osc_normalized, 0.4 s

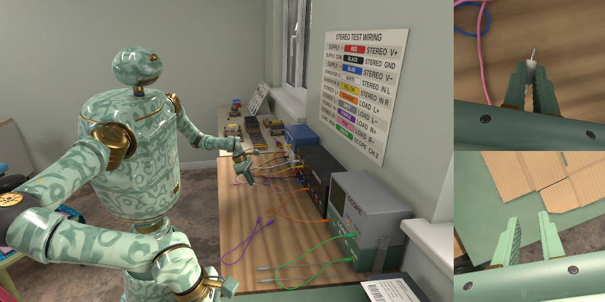R 444 -536 160, 41 0 -91, 0 -100 0, 23. L 440 235 47, 39 -8 -92, -25 -97 -2, 10. Base. Camera 533 -864 707, -17 90 -41, 99 15 -7

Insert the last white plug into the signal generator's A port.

[0.000, 0.000, 0.000, 0.000, 0.000, 0.000, 0.59, 0.083, 0.234, 0.433, -0.011, 0.002, 0.087, 1.00, 0.000, 0.000, 0.000]
